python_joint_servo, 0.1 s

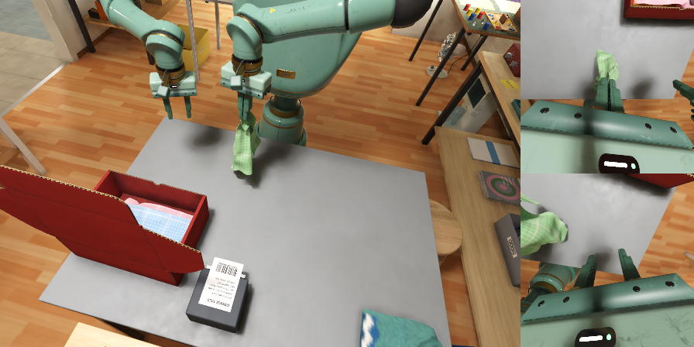R joints 57 58 -69 121 104 -110 69, 369 -263 235, 1 -1 -100, 42 -91 1, 40. L joints 103 -1 -109 94 118 -83 104, 386 -68 297, 9 0 -100, -23 -97 -2, 2. Torso joints 447. Base. Camera 943 77 784, -61 -10 -79, -23 97 6
right.servo_j([0.989, 1.019, -1.201, 2.108, 1.816, -1.924, 1.211])
right.gripper.move(0.040)
left.servo_j([1.792, -0.025, -1.906, 1.634, 2.052, -1.455, 1.822])
left.gripper.move(0.002)
torso.move(0.447)
base.move(0.000, 0.000, 0.000)

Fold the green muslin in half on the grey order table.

right.servo_j([0.988, 1.021, -1.200, 2.109, 1.815, -1.923, 1.210])
left.servo_j([1.759, 0.024, -1.932, 1.665, 1.994, -1.427, 1.807])
left.gripper.move(0.000)
